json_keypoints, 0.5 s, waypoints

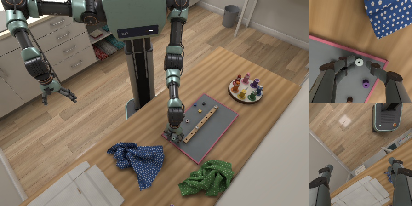R 415 -456 271, 0 0 -100, 0 100 0, 126, tips 0 -75 146, 12 74 147, -12 74 147. L 607 110 34, 0 0 -100, -59 -81 0, 23, tips 0 21 146, 12 -20 146, -12 -20 146. Base. Camera 1115 -48 1056, -60 7 -80, 16 99 -3
{"right": {"points": [415.6, -456.5, 391.0, 415.4, -529.3, 270.9, 415.3, -383.2, 271.2], "thumb": [0.0, -74.9, 145.6], "index": [11.5, 73.7, 146.7], "middle": [-11.5, 73.7, 146.7]}, "left": {"points": [607.4, 109.7, 154.0, 594.6, 92.3, 34.0, 620.2, 127.2, 34.0], "thumb": [0.0, 20.5, 145.6], "index": [11.5, -20.1, 146.4], "middle": [-11.5, -19.6, 146.5]}, "base": [0.0, 0.0, 0.000]}

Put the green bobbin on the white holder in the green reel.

{"right": {"points": [415.5, -456.5, 390.9, 415.3, -529.5, 270.9, 415.2, -383.4, 271.0]}, "left": {"points": [607.6, 109.7, 145.9, 602.0, 101.6, 25.9, 613.8, 117.7, 25.9], "thumb": [0.0, 11.8, 145.6], "index": [11.5, -10.8, 146.5], "middle": [-11.5, -11.2, 146.5]}, "base": [-0.1, 0.1, 0.000]}
